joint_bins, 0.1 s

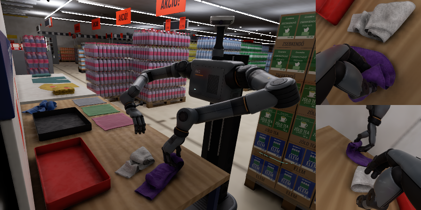R joints 35 70 -47 112 118 -41 -57, 507 -126 102, 7 33 -94, 18 92 34, 50, tips 17 13 123, 27 80 125, 6 80 125, -16 80 121. L joints 68 67 -92 121 57 -55 60, 491 142 53, -31 11 -94, -89 32 33, 11, tips 16 -30 124, 24 -57 125, 6 -59 125, -13 -52 121. Torso joints 670. Base. Camera 1026 654 537, -61 -74 -29, -78 63 4

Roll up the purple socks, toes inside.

128 128 128 129 128 128 129 134 128 128 128 128 128 128 128 128 128 128 128 128 133 122 129 119 147 119 119 0 128 128 128 128 128 128 128 128 128 128 128 128 127 128 128 128
